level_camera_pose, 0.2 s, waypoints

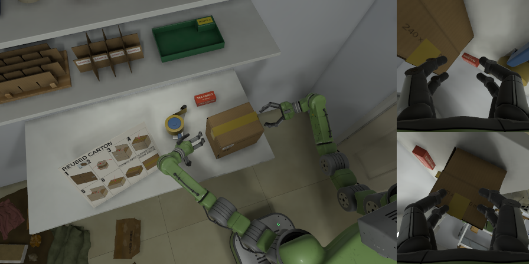R 364 1190 635, -86 50 -8, 35 47 -81, 59, tips 18 -38 147, 18 38 147, -18 38 146, -18 -38 147. L -4 1198 519, 47 50 73, -81 58 12, 59, tips 19 38 146, 18 -37 146, -18 -38 146, -18 38 147. Base. Camera 1335, 1 91 42, 100 -1 0
R591797409414550492535547419059t500500500i500500500m500500500r500500500 L499800380547550573419558512059t500500500i500500500m500500500r500500500 B500500500

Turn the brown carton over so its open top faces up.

R590797409414550492535546419060 L506798377559546566426499567059t500499500i500499500 B500499500
